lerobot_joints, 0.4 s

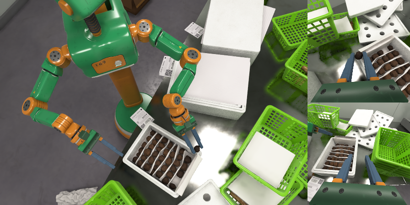R joints 66 47 -53 104 -113 54 12, 515 -73 210, 65 54 -53, 64 -77 0, 40. L joints 72 44 -70 93 -144 75 63, 553 232 132, 70 19 -69, 25 -97 -2, 26. Torso joints 759. Camera 706 101 1011, -41 3 -91, 29 95 -10
{"right_j1.pos": 65.7, "right_j2.pos": 46.5, "right_j3.pos": -53.2, "right_j4.pos": 104.3, "right_j5.pos": -113.2, "right_j6.pos": 54.2, "right_j7.pos": 11.5, "right_grip.pos": 50, "left_j1.pos": 71.9, "left_j2.pos": 43.7, "left_j3.pos": -70.4, "left_j4.pos": 92.7, "left_j5.pos": -143.7, "left_j6.pos": 75.1, "left_j7.pos": 62.9, "left_grip.pos": 32, "t1.pos": 759.1}

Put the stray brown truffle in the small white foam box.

{"right_j1.pos": 66.0, "right_j2.pos": 46.6, "right_j3.pos": -53.1, "right_j4.pos": 104.4, "right_j5.pos": -112.9, "right_j6.pos": 54.5, "right_j7.pos": 11.5, "right_grip.pos": 50, "left_j1.pos": 73.0, "left_j2.pos": 24.3, "left_j3.pos": -77.4, "left_j4.pos": 80.7, "left_j5.pos": -157.8, "left_j6.pos": 72.9, "left_j7.pos": 73.1, "left_grip.pos": 29, "t1.pos": 757.3}
